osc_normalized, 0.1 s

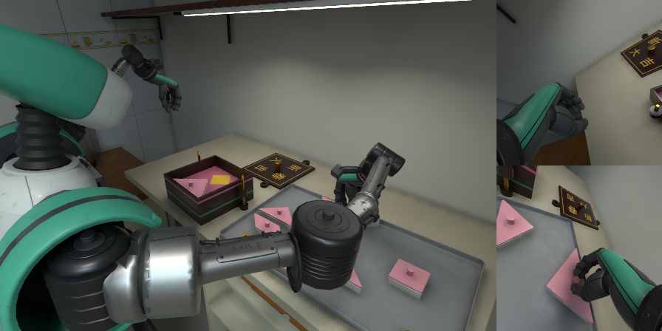R 685 -217 45, 0 -1 -100, 53 85 -1, 17, tips 15 31 125, 23 63 125, 6 63 125, -10 40 66, -21 39 60. L 531 429 244, 1 -1 -100, -99 -17 -1, 18, tips 15 -30 124, 21 -63 125, 4 -63 125, -12 -64 121, -28 -65 109. Base. Camera 37 -533 529, 59 66 -46, 73 -68 -3

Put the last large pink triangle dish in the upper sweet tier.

[0.000, 0.000, 0.000, 0.000, 0.000, 0.000, 0.82, 0.000, 0.010, 0.000, 0.000, -0.009, 0.000, 0.000, -0.013, 0.000, 0.000, 0.000, 0.000, 0.000, 0.000, 0.000, 0.000, 0.000, 0.000, 0.000, 0.000, 0.000, 0.62, 0.000, 0.000, 0.000, 0.000, 0.000, 0.000, 0.000, 0.000, 0.000, 0.000, 0.000, 0.000, 0.000, 0.000, 0.000, 0.000, 0.000, 0.000]
